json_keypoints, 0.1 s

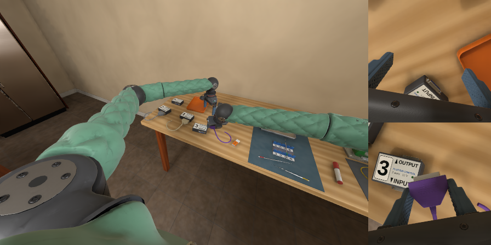R 739 215 81, 39 31 -87, 63 -78 0, 54. L 918 318 70, 3 -3 -100, 56 83 -1, 110. Camera 138 50 610, 64 41 -64, 54 -84 0
{"right": {"points": [692.6, 177.0, 185.0, 716.2, 243.5, 81.1, 762.4, 185.9, 81.0]}, "left": {"points": [914.0, 321.6, 189.4, 954.3, 371.7, 69.2, 881.2, 264.8, 69.9]}}

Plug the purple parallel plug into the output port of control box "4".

{"right": {"points": [716.7, 157.8, 184.8, 736.2, 223.7, 81.4, 782.0, 179.0, 81.4]}, "left": {"points": [932.1, 334.2, 185.0, 994.4, 361.3, 66.7, 900.5, 272.0, 67.8]}}
